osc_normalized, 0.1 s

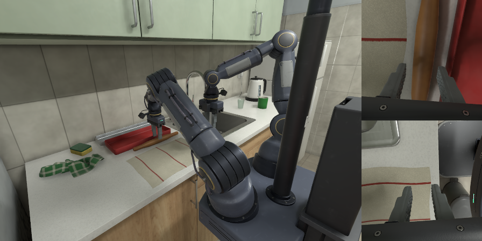R 343 -61 151, -1 0 -100, -100 -4 1, 28. L 605 88 49, 0 0 -100, 100 4 0, 45. Base. Camera -188 544 480, 73 -58 -36, -63 -77 -4

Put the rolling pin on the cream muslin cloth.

[0.000, 0.000, 0.000, 0.000, 0.000, 0.000, 0.50, 0.000, 0.000, -0.054, 0.000, 0.000, 0.000, 0.18, 0.000, 0.000, 0.000]
